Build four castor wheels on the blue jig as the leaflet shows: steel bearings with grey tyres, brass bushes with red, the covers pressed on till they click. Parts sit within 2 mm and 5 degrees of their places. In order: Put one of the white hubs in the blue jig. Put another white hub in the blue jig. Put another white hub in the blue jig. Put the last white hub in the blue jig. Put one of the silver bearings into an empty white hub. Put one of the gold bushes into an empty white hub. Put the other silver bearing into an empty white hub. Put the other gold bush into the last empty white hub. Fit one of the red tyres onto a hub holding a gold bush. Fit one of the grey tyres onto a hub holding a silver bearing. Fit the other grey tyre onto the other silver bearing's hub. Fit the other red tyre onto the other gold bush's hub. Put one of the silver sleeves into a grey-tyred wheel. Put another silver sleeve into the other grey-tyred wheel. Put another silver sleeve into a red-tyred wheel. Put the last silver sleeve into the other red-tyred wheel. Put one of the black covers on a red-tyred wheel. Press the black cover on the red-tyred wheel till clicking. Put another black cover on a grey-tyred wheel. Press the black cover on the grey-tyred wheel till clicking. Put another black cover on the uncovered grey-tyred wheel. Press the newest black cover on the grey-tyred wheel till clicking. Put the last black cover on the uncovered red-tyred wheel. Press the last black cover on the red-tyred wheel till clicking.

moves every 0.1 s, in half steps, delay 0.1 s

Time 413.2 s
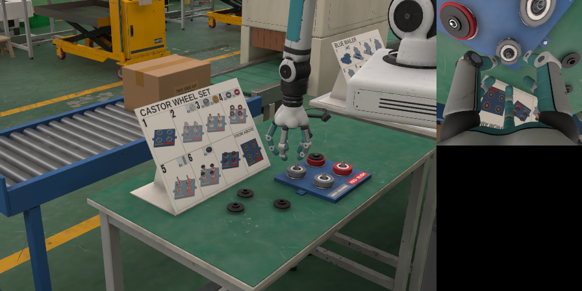C522 R551653614500600500410500456058t500463647i536488647m522530647r478530647l464489647e565490602

R424498435
R424502435
R426506436
R429512439
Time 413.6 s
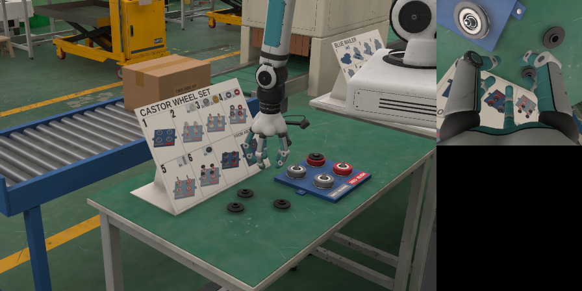C522 R534653599500600500410500456058t500463647i536488647m522530647r478530647l464489647e552490590

R436520445
R452528458
R472530477
R489526491
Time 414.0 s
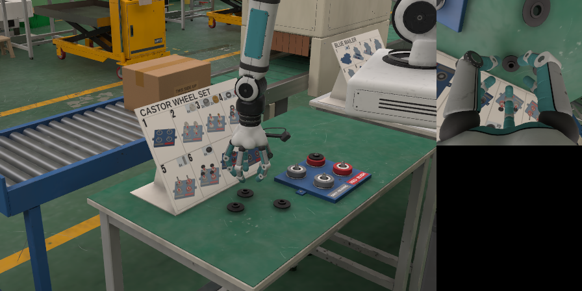C522 R521659589500600500410500456058t500463647i536488647m522530647r478530647l464489647e542496580

R497512497
R501502498
hold
hold
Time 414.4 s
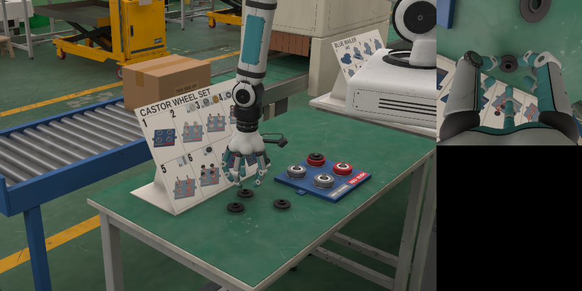C522 R520661588500600500410500456058t500463647i536488647m522530647r478530647l464489647e540499579

hold
R503498503
R505498504
hold
hold
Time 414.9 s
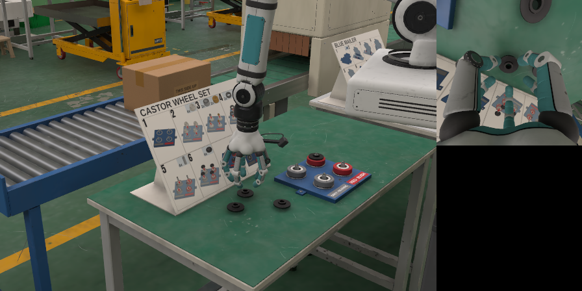C522 R520661588500600500410500456058t500463647i536488647m522530647r478530647l464489647e540499579

R500514503
R500530503
R500538503
R502536501
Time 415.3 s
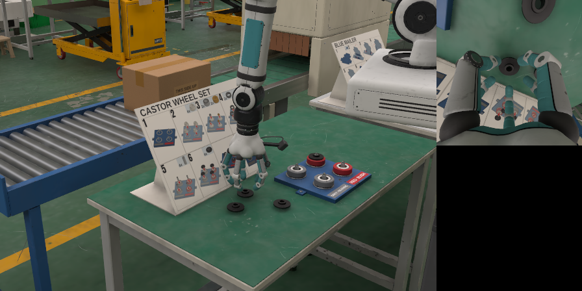C522 R520665588500600500410500456058t500463647i536488647m522530647r478530647l464489647e539502580

R503528500
R503520500
R503510500
hold
